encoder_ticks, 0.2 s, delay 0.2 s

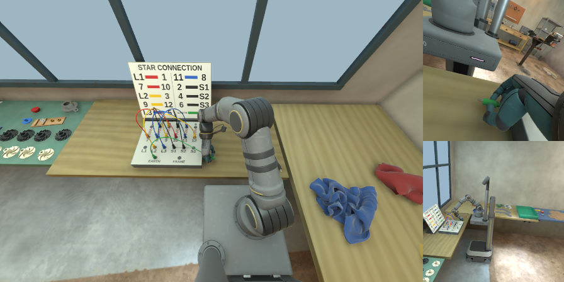R joints -16 41 11 98 10 80 -125, 315 156 22, -16 -33 -93, -90 43 0, 2, tips 14 26 91, 16 45 92, 5 38 54. Torso joints 525. Base. Head 0 57. Camera 10 159 663, 54 0 -84, 0 -100 0
1862,2515,2174,3163,2166,2958,623,2,14,26,91,16,45,92,5,38,54,525,0,0,2048,2047,2700

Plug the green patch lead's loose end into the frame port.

1854,2349,2176,3313,2166,2847,664,0,16,41,84,19,30,82,5,38,53,525,0,0,2048,2046,2699
